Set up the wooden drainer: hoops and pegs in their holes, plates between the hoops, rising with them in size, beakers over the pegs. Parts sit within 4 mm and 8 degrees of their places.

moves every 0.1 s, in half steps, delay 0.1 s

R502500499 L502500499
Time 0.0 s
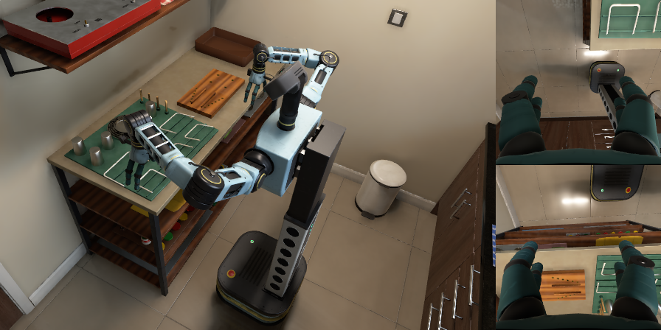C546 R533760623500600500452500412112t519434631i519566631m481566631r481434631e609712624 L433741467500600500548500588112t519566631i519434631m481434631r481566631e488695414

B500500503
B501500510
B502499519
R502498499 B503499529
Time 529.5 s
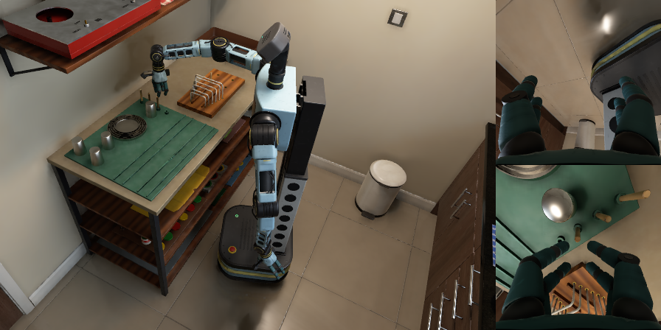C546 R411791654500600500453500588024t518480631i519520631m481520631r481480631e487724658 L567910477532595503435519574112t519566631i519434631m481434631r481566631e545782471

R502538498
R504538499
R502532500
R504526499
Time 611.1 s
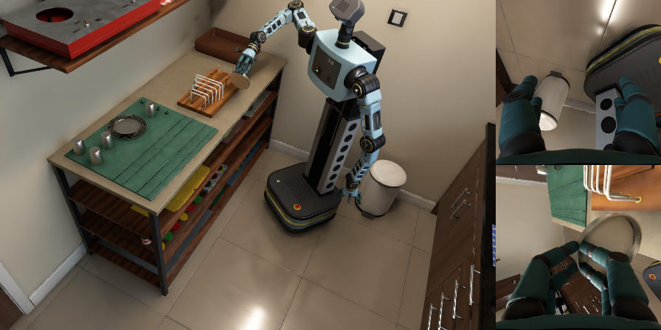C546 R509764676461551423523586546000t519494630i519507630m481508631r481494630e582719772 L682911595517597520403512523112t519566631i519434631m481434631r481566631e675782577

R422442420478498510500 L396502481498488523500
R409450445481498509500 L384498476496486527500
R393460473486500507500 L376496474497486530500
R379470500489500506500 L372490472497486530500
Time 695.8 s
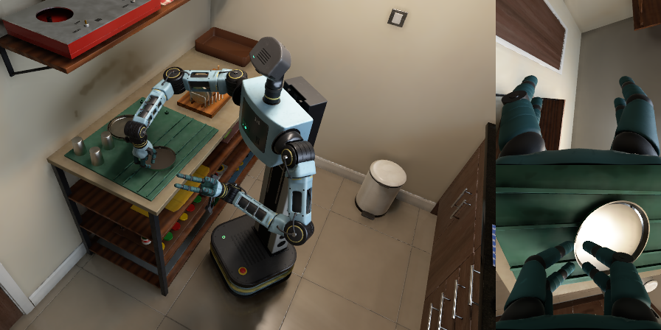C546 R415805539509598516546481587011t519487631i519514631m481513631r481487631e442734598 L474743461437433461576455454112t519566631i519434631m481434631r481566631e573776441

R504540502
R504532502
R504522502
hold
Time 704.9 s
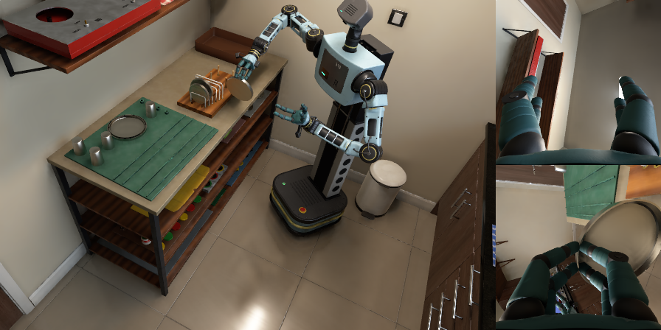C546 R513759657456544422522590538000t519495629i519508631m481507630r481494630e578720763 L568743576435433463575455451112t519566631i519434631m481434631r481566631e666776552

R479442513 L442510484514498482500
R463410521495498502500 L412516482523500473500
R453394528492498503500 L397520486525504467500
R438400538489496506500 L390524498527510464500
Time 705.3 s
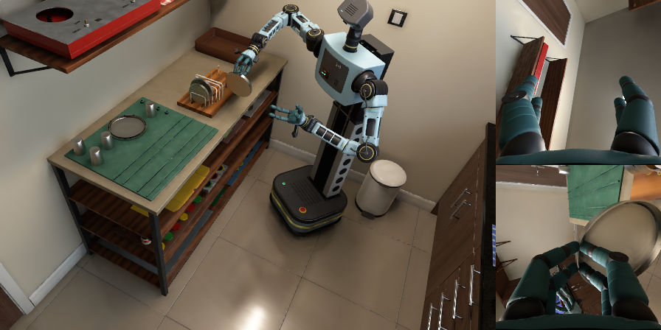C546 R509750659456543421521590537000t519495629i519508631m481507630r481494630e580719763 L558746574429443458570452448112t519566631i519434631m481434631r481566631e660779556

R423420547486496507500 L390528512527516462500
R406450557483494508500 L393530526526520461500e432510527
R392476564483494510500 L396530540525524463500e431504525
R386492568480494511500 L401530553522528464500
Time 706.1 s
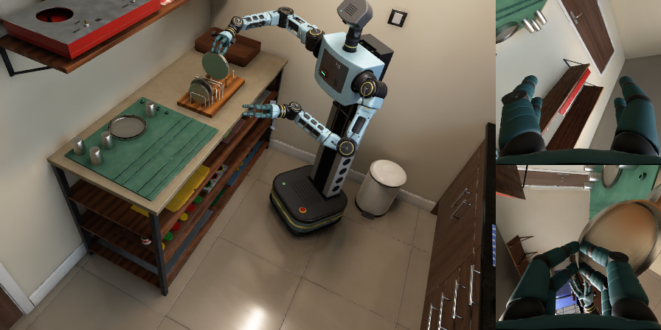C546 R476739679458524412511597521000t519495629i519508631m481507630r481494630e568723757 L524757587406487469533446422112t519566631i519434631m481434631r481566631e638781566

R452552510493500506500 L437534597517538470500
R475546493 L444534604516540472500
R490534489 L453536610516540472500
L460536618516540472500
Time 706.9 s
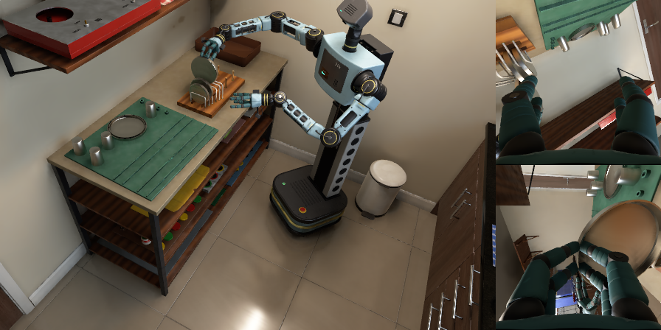C546 R467749680458519411508598517000t519495629i519508631m481507630r481494630e563726752 L506771627403522514478461411112t519566631i519434631m481434631r481566631e620774574

L495552624517538477500
L502556623517536477500
L505560620515534476500
L510558609514528478500
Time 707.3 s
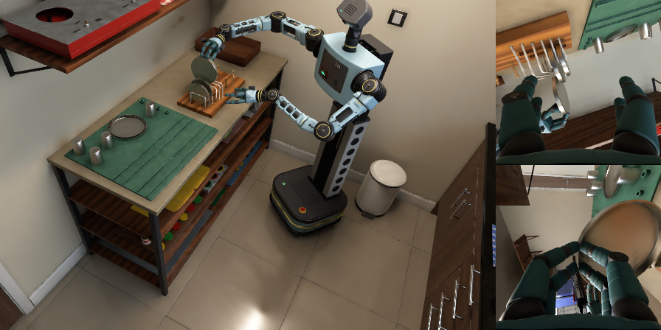C546 R467749680458519411508598517000t519495629i519508631m481507630r481494630e563726752 L506780645411530533458472414112t519566631i519434631m481434631r481566631e613770580

L511552590512524481500
L510536557
R505498498 L507518529
L507506509
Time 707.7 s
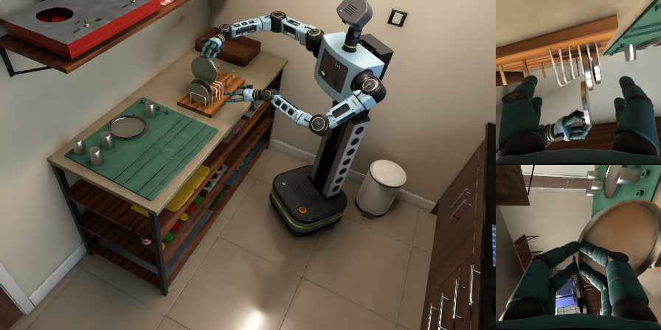C546 R467749680458519411508598517000t519495629i519508631m481507630r481494630e563726752 L507788659418536545446481418112t519566631i519434631m481434631r481566631e610768584

hold
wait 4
R503496497
R503494497
hold
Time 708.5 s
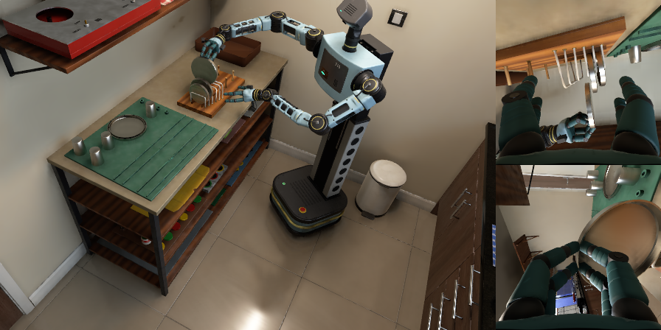C546 R467749680458519411508598517000t519495629i519508631m481507630r481494630e563726752 L507788660419537546445482418112t519566631i519434631m481434631r481566631e610768584

hold
hold
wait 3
R504500500
R503504499502500501500
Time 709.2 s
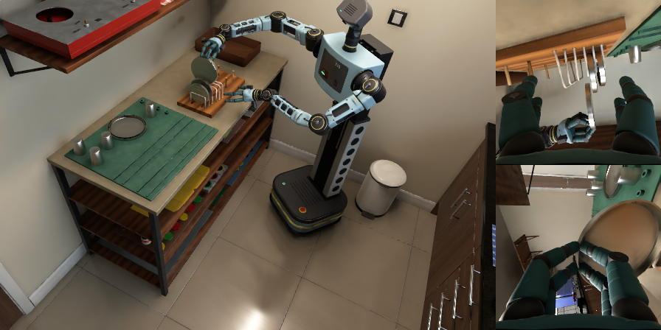C546 R467749680458519411508598517000t519495629i519508631m481507630r481494630e563726752 L507788660419537546445482418112t519566631i519434631m481434631r481566631e610768584

R503508499
R503510499504500500500
R503512497
R503512497504500500500
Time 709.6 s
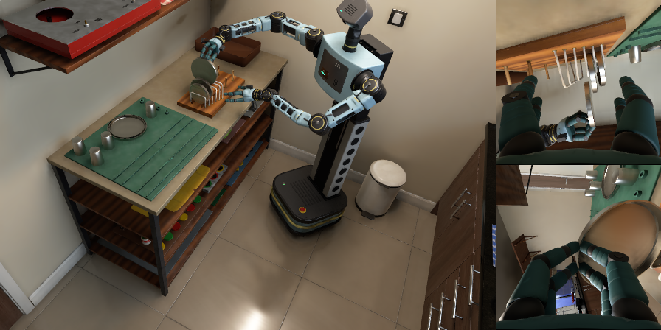C546 R467751680458521412508598519000t519495629i519508631m481507630r481494630e562726752 L507788660419537546445482418112t519566631i519434631m481434631r481566631e610768584

R503510497
R503508499
R503506499
R503506499
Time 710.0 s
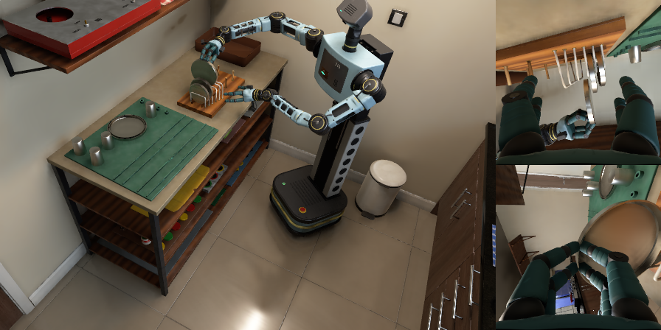C546 R466753680458522412508598520000t519495629i519508631m481507630r481494630e562727752 L507788660419537546445482418112t519566631i519434631m481434631r481566631e610768584

R504506500r501517491
R504506500
R504506500
R503506499
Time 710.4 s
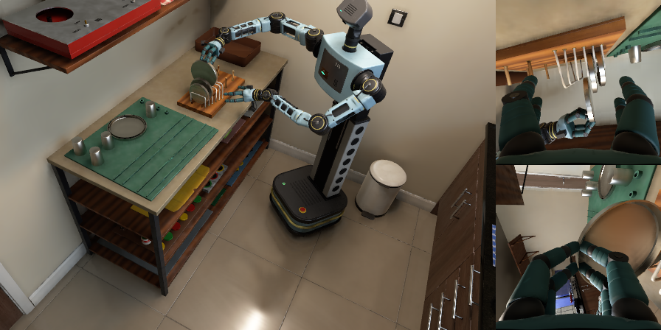C546 R467754680458522412508598520000t519495629i519508631m481507630r481494630e562727751 L507788660419537546445482418112t519566631i519434631m481434631r481566631e610768584

R503506499
R503506499
R504506500
R504506500
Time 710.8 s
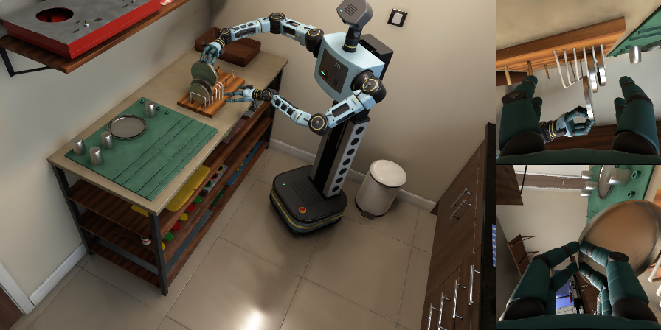C546 R466756680458522412508598520000t519495629i519508631m481507630r481494630e562728751 L507788660419537546445482418112t519566631i519434631m481434631r481566631e610768584

R504506500
R503506499
R503506499
hold
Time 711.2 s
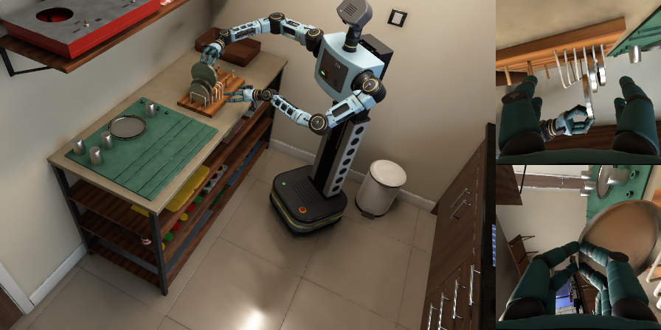C546 R466757680458522412508598520000t519495629i519508631m481507630r481494630e561728751 L507788660419537546445482418112t519566631i519434631m481434631r481566631e610768584

hold
hold
hold
R505508498
R506520501501502503500
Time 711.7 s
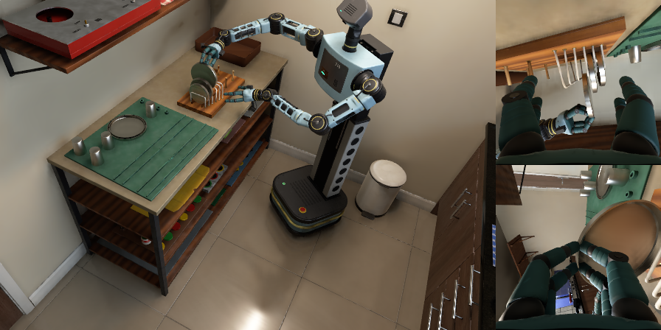C546 R466758680458522412508598520000t519495629i519508631m481507630r481494630e561728751 L507788660419537546445482418112t519566631i519434631m481434631r481566631e610768584

R506538501
R504552500
R504560500
R504560500e486516483
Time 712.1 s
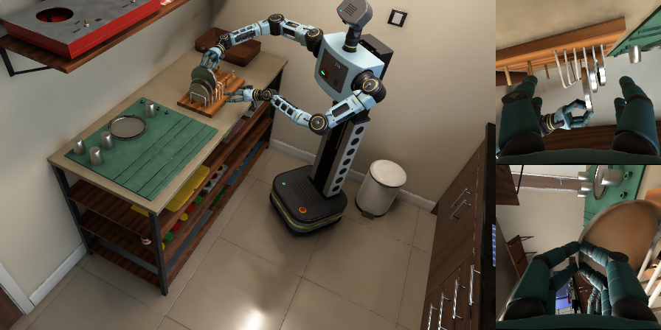C546 R467766680457522412507598521000t519495629i519508631m481507630r481494630e561731750 L507788660419537546445482418112t519566631i519434631m481434631r481566631e610768584

R504550500
R503536499
R504522500
R504512500
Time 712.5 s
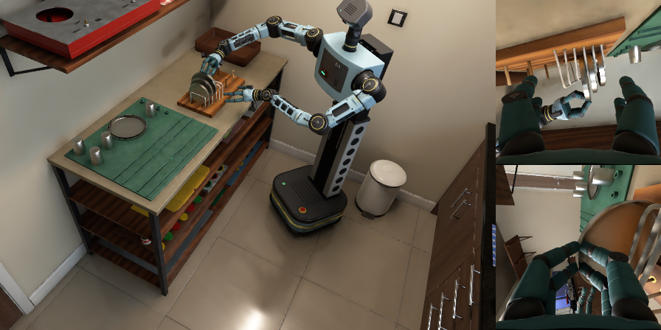C546 R467773680457522412507598521000t519495629i519508631m481507630r481494630e559732748 L507788660419537546445482418112t519566631i519434631m481434631r481566631e610768584

hold
Ri501480489m501479488r501517491
R503502497
hold
hold
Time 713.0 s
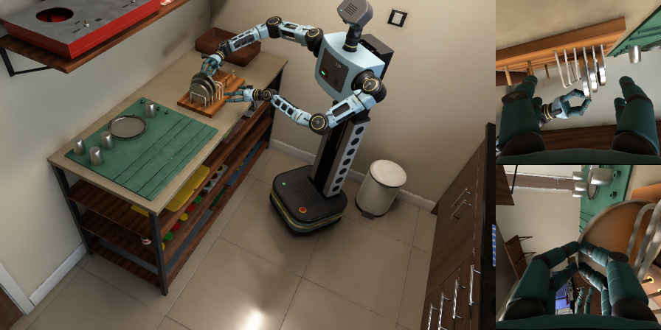C546 R467774680457522412507598520000t519495630i519508631m481506630r481493631e559733748 L507788660419537546445482418112t519566631i519434631m481434631r481566631e610768585

hold
Rt499512494i501485493m501485492r501512494
Rt500509496i501488495m501488494r501509496
Rt500508497i501491496m501491495r501507497
Rt500507498i501492497m501492497r501506498
Rt500506498i501494498m501494497r500505498
Rt500505498i501494498
Ri501495498m501495498r500504498
Rt500504498i501495498m501495498
Ri501495498m501496498
Ri501495498m501496498r500504499
R503498499500500500500m501496498
Rm501496498
Rm501496498
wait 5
Rt500503499i500497499m501497499r500503499
Rt500501500i500499500m500499500r500501500
Rt500499500i500501500m500501500r500499500
Rt500497500i500503500m500503500r500496500
Rt500495500i500506500m500506500r500494500
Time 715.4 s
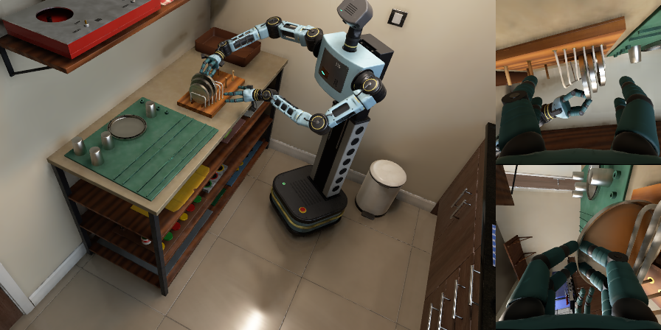C546 R467774680457522412507598520001t519492631i519509632m481508631r481490631e559733748 L507788660419537546445482418112t519566631i519434631m481434631r481566631e610768585

Rt500492500i500507500m500507500r500493500
Rr500495499
hold
Rm500502500r500499500
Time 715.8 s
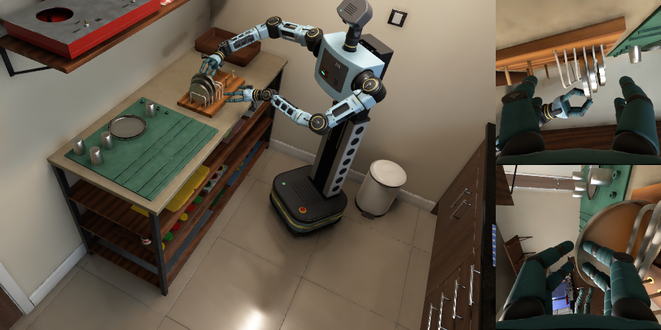C546 R467774680457522412507598520016t519484631i519516632m481515631r481484631e559733748 L507788660419537546445482418112t519566631i519434631m481434631r481566631e610768584

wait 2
R505498504503500499500r500501500
R509500508505500498500
R513500516508500497500
R517494522509500495500
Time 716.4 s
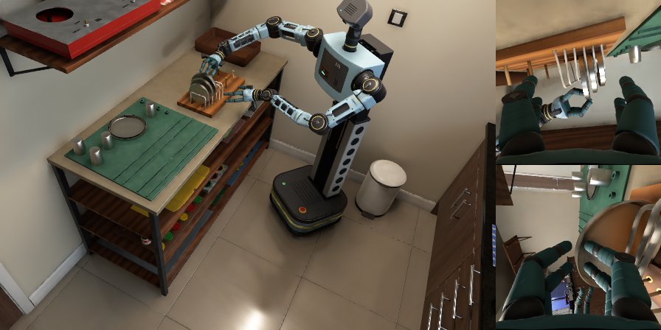C546 R467774681457524413508597523017t519484631i519516632m481516631r481484631e560732749 L507788660419537546445482418112t519566631i519434631m481434631r481566631e610768585

R519478532508500497500
R522460540
R522438540
R520430535
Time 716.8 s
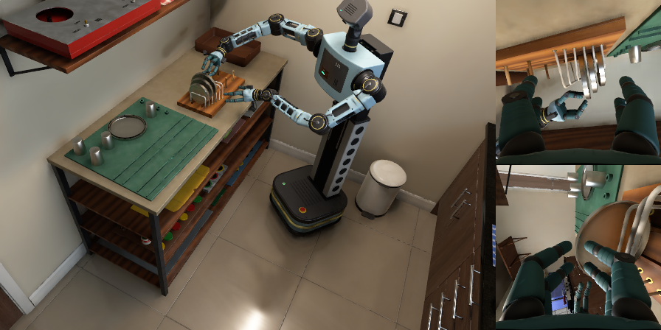C546 R470769687457528414510596526017t519484631i519516632m481516631r481484631e564728753 L507788660419537546445482418112t519566631i519434631m481434631r481566631e610768584

R513444521
R509468510
R504486502500498500500
hold
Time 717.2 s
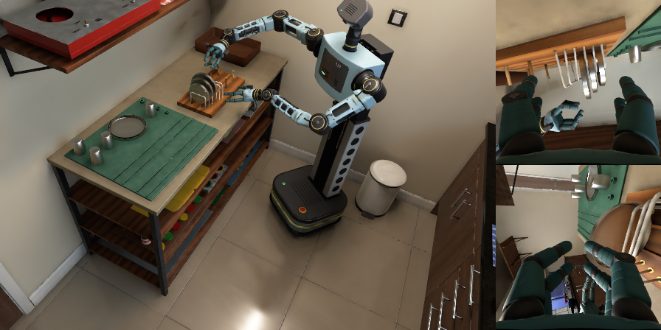C546 R472762690457528414510596526017t519484631i519516632m481516631r481484631e567726756 L507788660419537546445482418112t519566631i519434631m481434631r481566631e610768584

hold
hold
R504476500t500494500i500506499m500506500r500494500 L515500480511500500500
R504452500t500482500i500518499m500518500r500482500 L525502456523500501500
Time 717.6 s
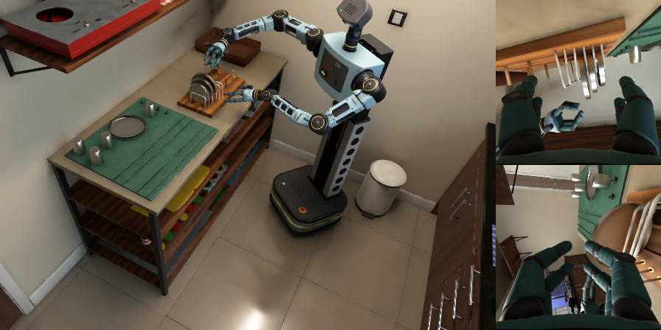C546 R471762690458528414510596526017t519483631i519517632m481516631r481484631e567726756 L507788660419536546445482418112t519566631i519434631m481434631r481566631e611768584

R503424499t500471500i500529499m500529500r500471500 L539502430533498503500
R503412497t500465500i500536500m500536500r500464500 L550498408540496508500
R503420499t500469500i500534499m500535499r500465499 L558490395542492514500
R504438500i500523499m500524499r500476499 L562484385540490517500
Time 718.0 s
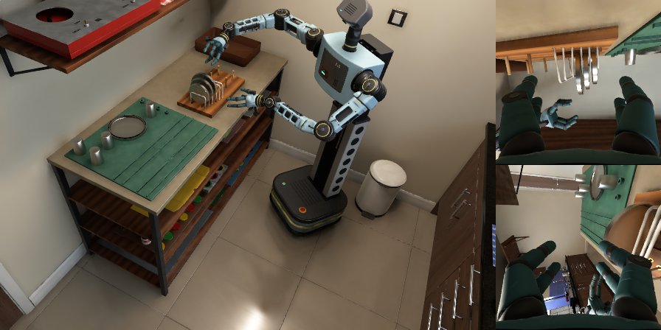C546 R471750690458528414510596526084t519449632i519548632m481548632r481452632e569724757 L513788648418526551447496415112t519566631i519434631m481434631r481566631e622774573

R504462500t500490499 L565474384537490520500
L567470385534490523500
Ri500502500 L571462387530488526500
L572456389528488527500
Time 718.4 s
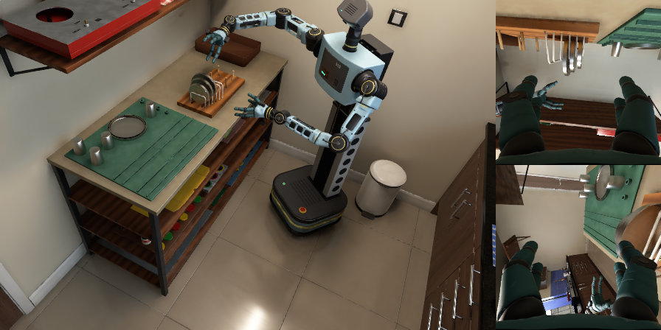C546 R472745690458528414510596526112t519434631i519566631m481566631r481434631e569723757 L523784630413507549452509413112t519566631i519434631m481434631r481566631e640780564

R503498499 L575450393522488529500
L577446398520488530500
L579440403516488533500
L579436408515488535500
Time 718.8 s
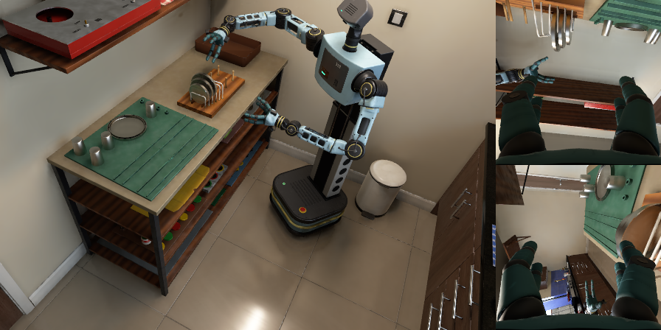C546 R472744690458528414510596526112t519434631i519566631m481566631r481434631e569723757 L535775612411487543456514411112t519566631i519434631m481434631r481566631e657781560

L581430413513490536500
L583426418512492538500e578486490
L585424423510492542500e570482489
L586422426508494543500e565480491
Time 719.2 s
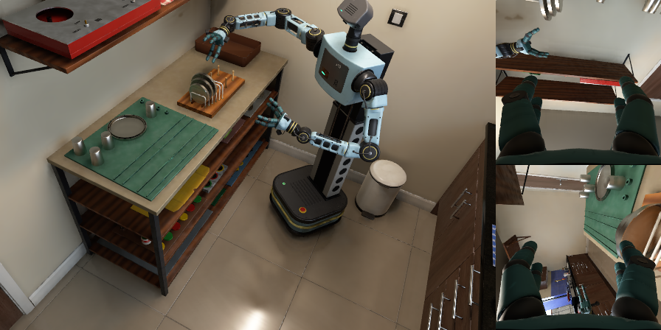C546 R472745690458528414510596526112t519434631i519566631m481566631r481434631e569723757 L549762596414465536458511410112t519566631i519434631m481434631r481566631e671779558

L588420431506494546500e560478493
L589422434504496547500e551478494
L585430439504498547500
L578442446501498542500
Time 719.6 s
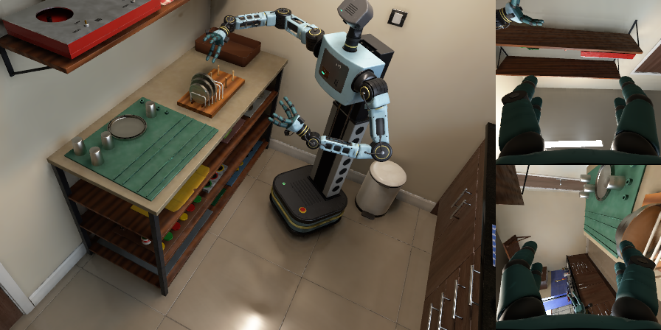C546 R472744690458528414510596526112t519434631i519566631m481566631r481434631e569723757 L563749585424444533458503409112t519566631i519434631m481434631r481566631e681775556

L553462462500500530500
L531480479
hold
hold
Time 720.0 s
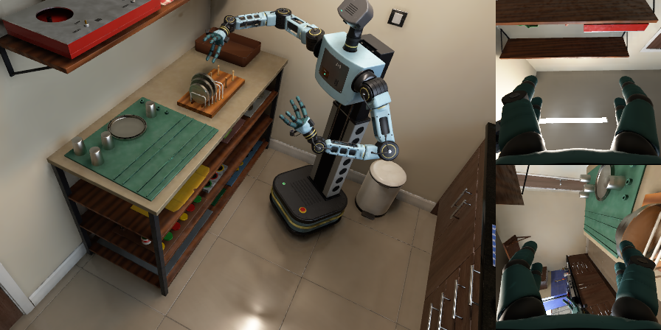C546 R472744690458528414510596526112t519434631i519566631m481566631r481434631e569723757 L570744580432435533458498409112t519566631i519434631m481434631r481566631e683773555

hold
hold
B501500500
B506502501
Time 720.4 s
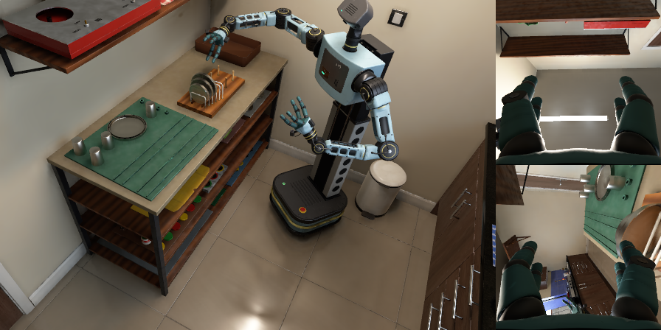C546 R472744690458528414510596526112t519434631i519566631m481566631r481434631e569723757 L570744580432434533458498409112t519566631i519434631m481434631r481566631e683773555

B512504502
B519506502
B525508503
B531509504
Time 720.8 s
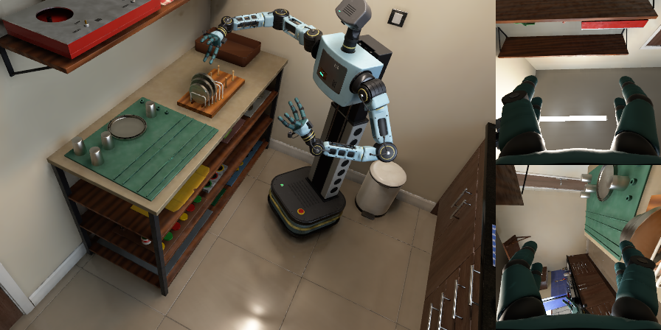C546 R466744684458528413510596526112t519434631i519566631m481566631r481434631e562723751 L565743574432434532459498409112t519566631i519434631m481434631r481566631e678773550

B536511505
B541513506
B546514506
B550515507
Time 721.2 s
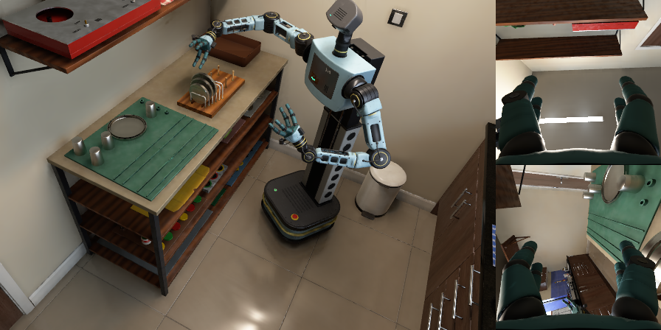C546 R452744668460528413509596526112t519434631i519566631m481566631r481434631e547723737 L553744560432434531460498408112t519566631i519434631m481434631r481566631e666773537

B553517507
B556518507
B559519508
B561519509
